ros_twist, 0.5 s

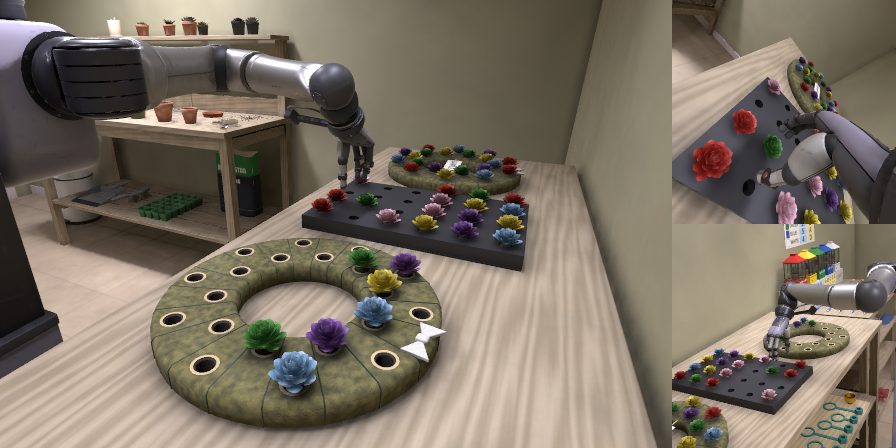R 368 -414 954, 1 0 -100, 99 -12 1, 59, tips 12 3 105, 20 75 105, 5 75 105, -8 34 55. Base. Camera -339 -690 1177, 84 37 -39, 40 -91 1

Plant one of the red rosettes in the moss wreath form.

twist: {linear: {x: 0.052, y: 0.069, z: -0.023}, angular: {x: 0.00, y: 0.01, z: 0.58}}
gripper: {position: 0.060}
thumb: {thumb_x: 0.000, thumb_y: 0.000, thumb_z: 0.000}
index: {index_x: 0.000, index_y: 0.000, index_z: 0.000}
middle: {middle_x: 0.000, middle_y: 0.000, middle_z: 0.000}
ring: {ring_x: 0.000, ring_y: 0.000, ring_z: 0.000}
cmd_vel: {linear: {x: 0.000, y: 0.000}, angular: {z: 0.000}}
